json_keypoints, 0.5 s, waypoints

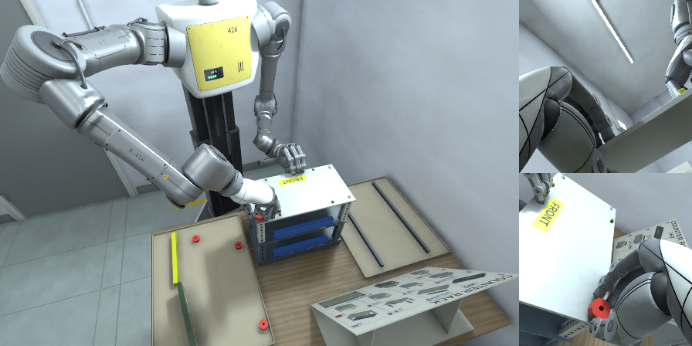R 617 -147 276, 1 0 -100, 46 89 0, 21, tips 15 32 134, 27 70 136, 7 67 135, -11 47 60. L 534 32 271, 97 -24 -9, -9 2 -100, 25, tips 11 -2 133, 22 -42 120, 5 -43 116, -11 -41 117. Base. Camera 1001 -354 871, -62 34 -71, 50 87 -2
{"right": {"points": [615.9, -147.3, 395.7, 607.1, -165.1, 275.6, 626.0, -129.0, 275.7], "thumb": [15.4, 31.5, 134.0], "index": [26.7, 69.7, 135.6], "middle": [7.2, 67.3, 134.9], "ring": [-10.9, 46.9, 60.4]}, "left": {"points": [418.3, 61.1, 282.6, 532.2, 32.8, 249.1, 536.2, 31.7, 293.6], "thumb": [10.7, -1.9, 133.5], "index": [21.7, -42.1, 119.9], "middle": [5.4, -43.4, 116.2], "ring": [-11.0, -40.7, 116.5]}, "base": [0.0, 0.0, 0.000]}

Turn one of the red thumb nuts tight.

{"right": {"points": [617.9, -146.1, 397.3, 629.7, -170.5, 277.3, 606.0, -121.6, 277.4], "thumb": [14.5, 25.5, 133.7], "index": [25.6, 75.7, 135.7], "middle": [7.1, 76.3, 135.0], "ring": [-10.9, 44.9, 65.4]}, "left": {"points": [420.0, 60.8, 280.2, 533.8, 32.2, 246.9, 537.9, 31.2, 290.9], "thumb": [10.4, -1.0, 133.9], "index": [21.5, -41.6, 119.9], "middle": [5.4, -43.3, 116.1], "ring": [-11.4, -42.6, 113.1]}}
